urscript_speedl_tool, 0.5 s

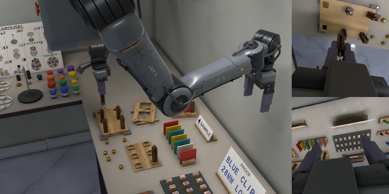R 352 667 1006, 0 100 0, 29 0 -96, 94. L -225 856 1397, 0 100 0, 29 0 -96, 17. Base. Camera 1035, -1 54 84, 100 3 0

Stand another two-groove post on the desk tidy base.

speedl(in_tool([0.000, 0.000, 0.000, 0.00, 0.00, 0.00]), a=5) # right
rq_move(0) # right
speedl(in_tool([-0.025, -0.115, 0.151, 0.00, 0.00, 0.00]), a=5) # left
rq_move(233) # left
set_base([0.000, 0.000, 0.000])
